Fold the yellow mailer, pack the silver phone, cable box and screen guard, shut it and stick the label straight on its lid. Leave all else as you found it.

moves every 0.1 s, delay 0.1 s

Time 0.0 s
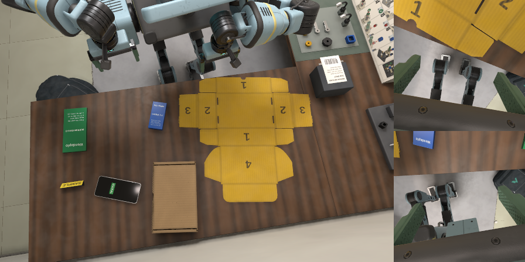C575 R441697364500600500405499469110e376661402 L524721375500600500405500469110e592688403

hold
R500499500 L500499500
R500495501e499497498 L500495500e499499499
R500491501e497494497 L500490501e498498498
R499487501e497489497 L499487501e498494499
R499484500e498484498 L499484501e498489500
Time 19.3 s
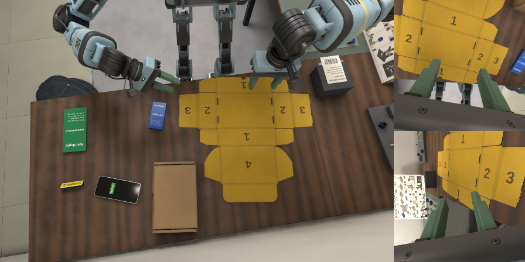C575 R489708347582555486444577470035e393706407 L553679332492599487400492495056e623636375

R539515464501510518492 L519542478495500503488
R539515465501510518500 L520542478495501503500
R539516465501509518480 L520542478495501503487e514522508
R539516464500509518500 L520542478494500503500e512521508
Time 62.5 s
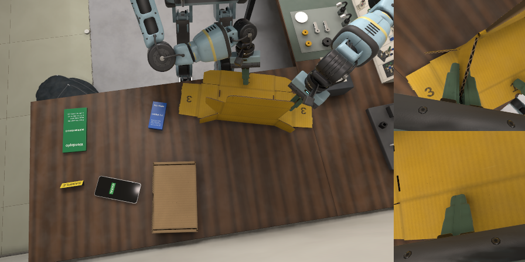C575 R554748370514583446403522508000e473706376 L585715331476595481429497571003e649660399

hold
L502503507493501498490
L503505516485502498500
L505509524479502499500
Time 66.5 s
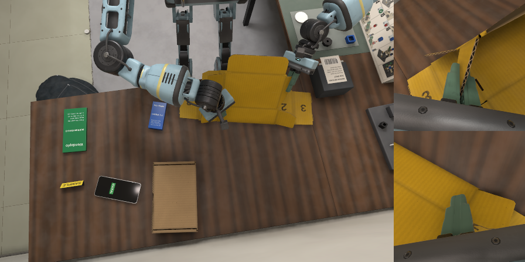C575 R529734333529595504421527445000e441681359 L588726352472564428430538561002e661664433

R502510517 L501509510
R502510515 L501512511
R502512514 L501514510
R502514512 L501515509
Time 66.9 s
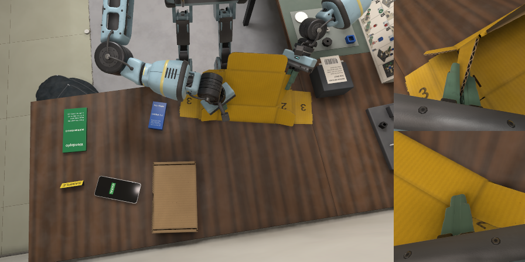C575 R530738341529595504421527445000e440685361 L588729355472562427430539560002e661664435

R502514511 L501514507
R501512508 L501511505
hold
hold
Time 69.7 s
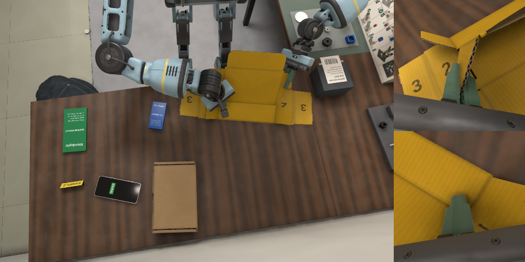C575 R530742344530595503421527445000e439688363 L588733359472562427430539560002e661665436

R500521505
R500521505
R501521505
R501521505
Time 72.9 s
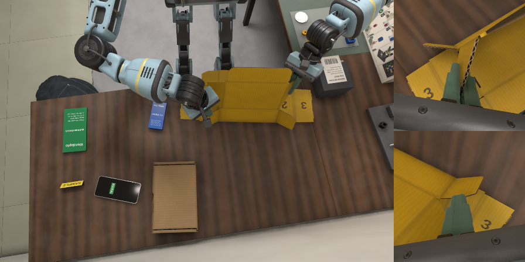C575 R512724330529596500419525446000e426677362 L587720347477584451429520567002e659662422

R477495534495508501500 L500494484515500498500
R488501546495508502500e477501513 L499494483515499498500
R495506552494508502500e488504509 L499495483514499498500e484503469
R505508553495508502500 L499496484513500498500
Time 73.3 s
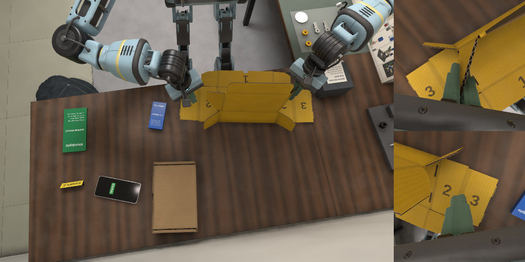C575 R501720344527596489413519454000e412676368 L586716341478593471429505570002e654662409

R514510550497508502500 L499498486512500498500
R523512547498507502500 L499499487510500498500
R530513544499507501500 L500500489508500498500
R535514542500506501500 L500501494505500498500
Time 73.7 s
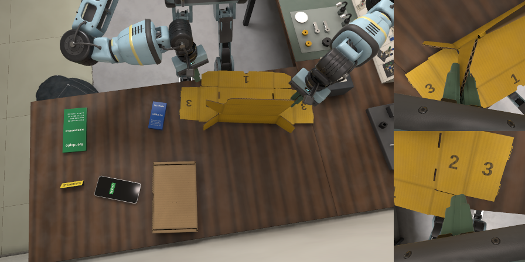C575 R506724366523595480408514464000e418682368 L586715334479597489429493570002e648663398

R535514541501506501500e555523493 L500501497
R531513536501505501500
R524510528500504501500 L500501500500500498517
R514506516
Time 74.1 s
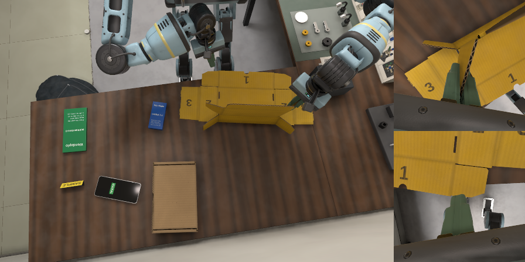C575 R520730382519596478405513472000e440693365 L586714332479598493429490569002e646663395

R505503506 L500500500500500498524
L501495500
L502489500
L505477501
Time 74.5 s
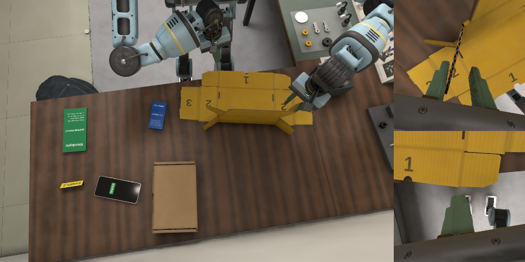C575 R524732387519596477404512474000e446695366 L586714333481598493429491569030e645662395

L507469504500499500496
L505472509500495501500
L503482515500489503485
L500497525498479505500
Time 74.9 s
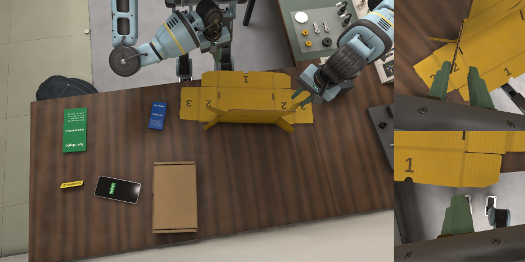C575 R524732387519596477404512474000e446695366 L588703334481598492426491567026e647658397

L497510533497472506485e520500535
L496516537497469507500e519501538
L495516536497469508500e516501536
L496514530498474507500
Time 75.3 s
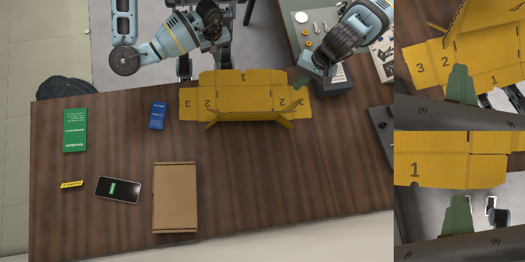C575 R524732387519596477404513474000e446695366 L587705347478596480408487536000e655658410

L497509521499481505500
L498505511500490502500
R500500500
hold
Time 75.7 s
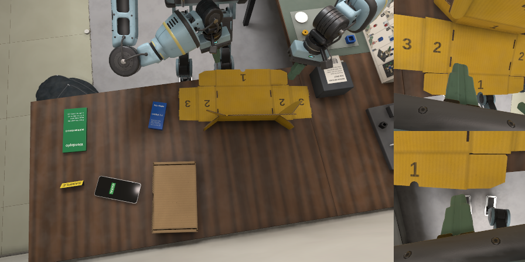C575 R524732387519596477404512474000e446695366 L586709357479593471402481508000e658659419

hold
hold
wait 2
L500499500
hold
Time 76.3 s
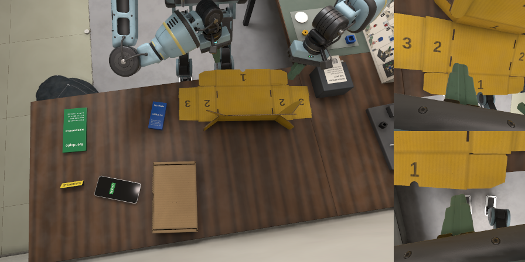C575 R524732387519596477404512474000e446696366 L586709357479593471402481508000e658659419

hold
hold
R505501502e503493503 L495508498500499501500e497498496
R511503504499499501500e510494503 L488517494500498501500e493503488
R518505506499497501500 L480528489500497501500e489513478
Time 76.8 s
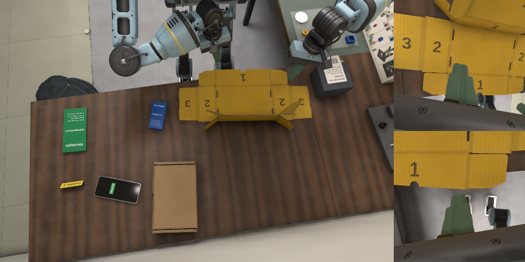C575 R524732387519596477404512474000e447695366 L585710357479593471402480507000e658659418

R522508508499496502500 L474538487500496501500e485522471
R525506507498496502500 L470538485500496501500
R524506508497497501500 L470539485500496502500
R519509507498497501500 L476540485
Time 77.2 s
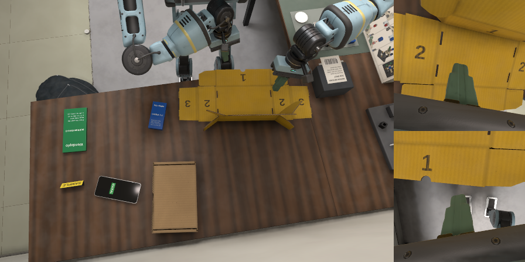C575 R533735390517596476406509469000e457695367 L574724351479593470402479502000e651666407

R512512504 L482540486499498501500
R507513502499499500500 L491537488
R503513501 L497533491
R501514501 L500525494e494508498
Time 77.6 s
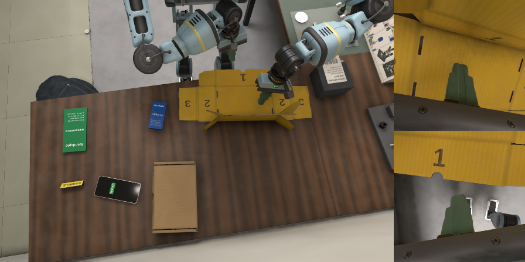C575 R539739392517595475406507466000e464697369 L566742345479593469403477499000e643677400

R500515500 L501518497
R500516500 L500514499
R499515500 L500513501
R500509500 L500512501
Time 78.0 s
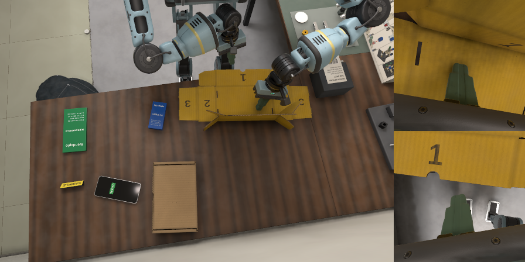C575 R540746392517595474406507466000e463699371 L567749343479592468403477499000e642680399

R500504499
hold
hold
hold
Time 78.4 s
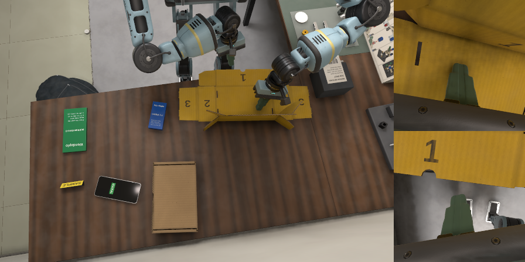C575 R540748392517595474406508466000e462700371 L567749343478592468403477500000e642680400

hold
R500499497
hold
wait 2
R501500493e500496496
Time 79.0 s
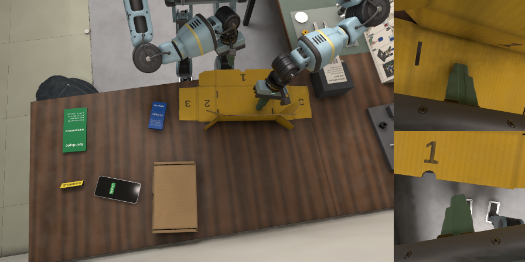C575 R540748392517595474406508466000e462700371 L567749343478592468403477500000e642680400

R501500487
R502500485
R503498486500499500500
R502493489501496500500
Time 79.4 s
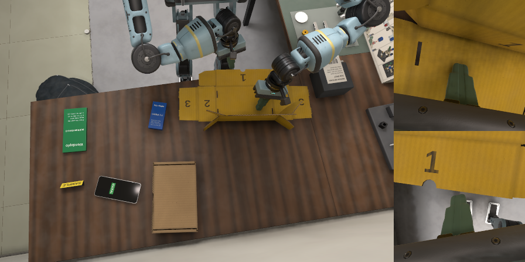C575 R540748388517595474406508466000e461699370 L567749343478592468403477500000e642680400

R502487487500492498500
R503484484499489497500
R503484481499488497500
R504485477499486497500 L499513503
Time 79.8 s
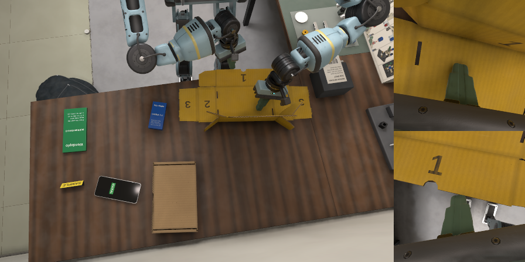C575 R540743385521595478411509456000e458695367 L567749343479592467403477499000e642680400

R504487473498485496500e484479488
R502490471498484495500
R500493471498483496500 L499513504503500500500
R498495472498484496500
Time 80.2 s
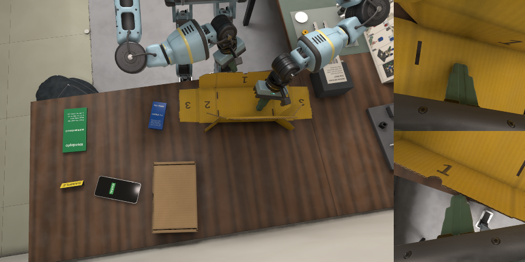C575 R541736378530594483423513437000e452687362 L567749343479592467403477500000e642680400

R498498472499486496500
R498502471502491498500
R499506470504496500500
R499511472504498500500
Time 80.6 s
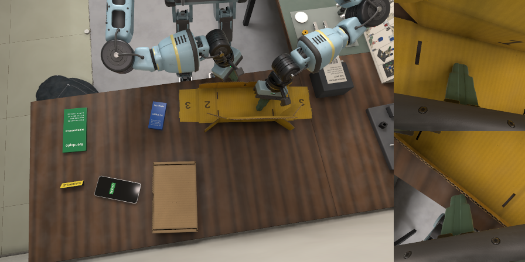C575 R540735367537592491438517423000e444682361 L567749343479592467403477499000e642680400

R499514476503499500500
R499515481502500500500e501501500
R499514486501500501500
R499512489
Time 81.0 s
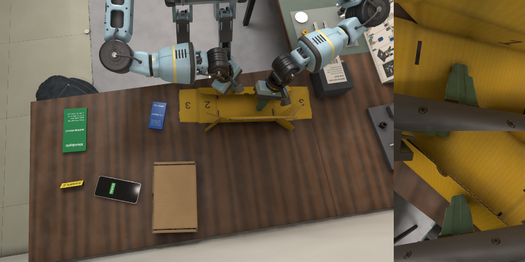C575 R541740359538592497441522422000e443682361 L567749343479592467403477499000e642680400

hold
hold
hold
hold
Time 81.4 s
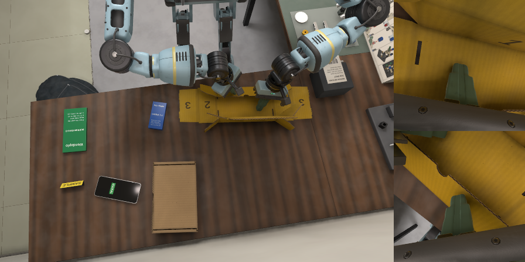C575 R541741358538592498441523422000e444682361 L567749343479592467403477499000e642680400

hold
R499507493
R499510493
R499512493
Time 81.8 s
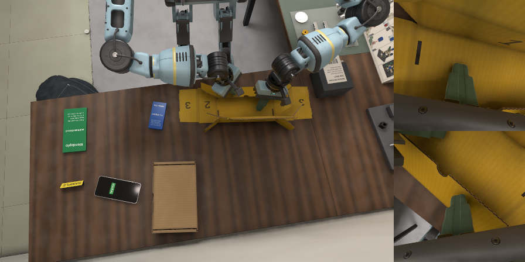C575 R541742357538593498441522422000e444683361 L567749343479592467403477499000e642680400

R499514493
R499516493
R499518493
R498518493
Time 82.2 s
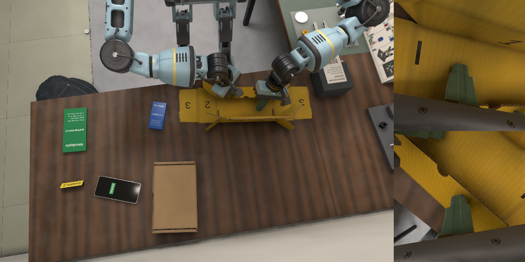C575 R541742357538592498442522422000e444683361 L567749343479592467403477499000e642680400

R498518494
R498517495
R499516496
R499518496
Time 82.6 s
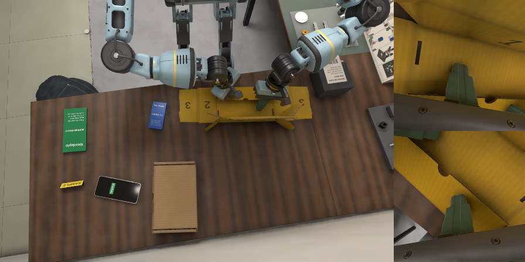C575 R541745356538592497441522422000e444684362 L567749343479592467403477499000e642680399

R498519496
R498520496
R498521495
hold
R498522495
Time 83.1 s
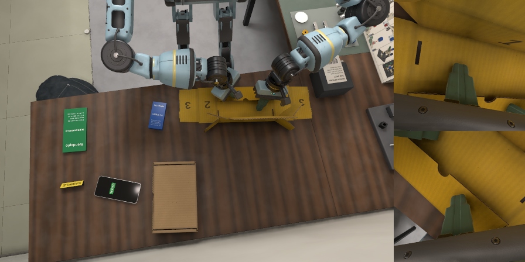C575 R541745355539592497441522422000e444685362 L567749343479592466403478499000e642680400

hold
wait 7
R500502499
R499502500
R499497502
